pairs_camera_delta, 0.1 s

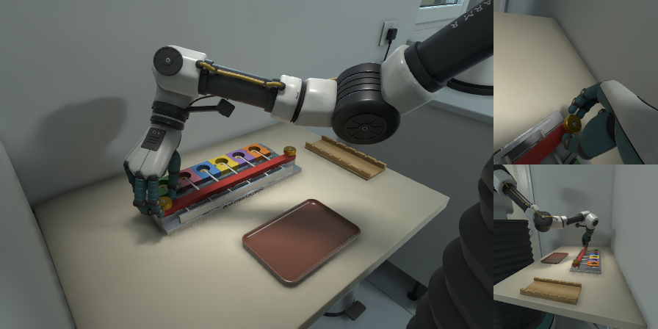R -153 69 581, -3 84 54, -39 48 -78, 31, tips 15 24 124, 24 70 125, 6 70 126, -10 40 66, -21 39 60. Base. Camera 425, 2 -85 -53

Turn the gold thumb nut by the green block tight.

position x=+0 y=+0 z=-1 rotation rx=+0.0 ry=-10.8 rz=-7.1 grip=-1 thumb thumb_x=+0 thumb_y=-1 thumb_z=+0 index index_x=+0 index_y=+0 index_z=+0 middle middle_x=+0 middle_y=+0 middle_z=+0 ring ring_x=+0 ring_y=+0 ring_z=+0 little little_x=+0 little_y=+1 little_z=-1 | base forward=+0 left=+0 turn_left=+0.0
